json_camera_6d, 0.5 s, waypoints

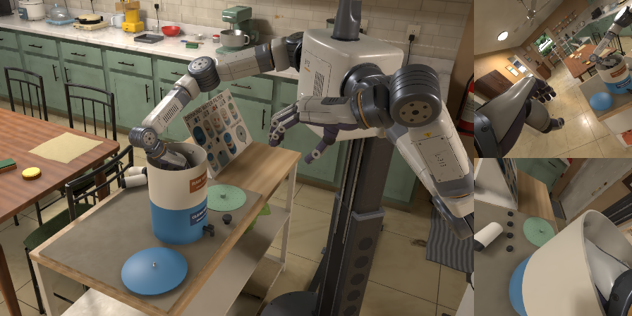R -221 76 1469, -3 87 49, 88 -21 43, 39, tips 15 19 125, 24 72 126, 7 75 125, -9 40 64, -21 39 58. L 105 -21 746, -40 70 59, 81 57 -13, 50, tips 15 -14 125, 21 -79 125, 4 -79 125, -13 -80 121, -27 -82 110. Base. Camera 1776, 3 -87 -49
{"right": {"position": [-0.221, 0.076, 1.469], "rotation": [-0.477, -0.441, 0.761, 0.879, -0.213, 0.427], "gripper": 0.039, "thumb": [0.015, 0.019, 0.125], "index": [0.024, 0.072, 0.126], "middle": [0.007, 0.075, 0.125], "ring": [-0.009, 0.040, 0.064], "little": [-0.021, 0.039, 0.058]}, "left": {"position": [0.105, -0.021, 0.746], "rotation": [0.434, -0.428, 0.793, 0.809, 0.572, -0.135], "gripper": 0.050, "thumb": [0.015, -0.014, 0.125], "index": [0.021, -0.079, 0.125], "middle": [0.004, -0.079, 0.125], "ring": [-0.013, -0.080, 0.121], "little": [-0.027, -0.082, 0.110]}, "base": [0.000, 0.000, 0.000]}

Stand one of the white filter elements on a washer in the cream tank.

{"right": {"position": [-0.220, 0.061, 1.459], "rotation": [-0.476, -0.441, 0.761, 0.879, -0.213, 0.427], "gripper": 0.043, "thumb": [0.015, 0.017, 0.125], "index": [0.024, 0.076, 0.125], "middle": [0.007, 0.076, 0.125], "ring": [-0.010, 0.040, 0.065], "little": [-0.021, 0.039, 0.060]}, "left": {"position": [0.105, -0.021, 0.746], "rotation": [0.434, -0.428, 0.793, 0.809, 0.572, -0.135], "gripper": 0.050, "thumb": [0.015, -0.014, 0.125], "index": [0.021, -0.079, 0.125], "middle": [0.004, -0.079, 0.125], "ring": [-0.013, -0.080, 0.122], "little": [-0.027, -0.082, 0.110]}, "base": [0.000, 0.000, 0.000]}
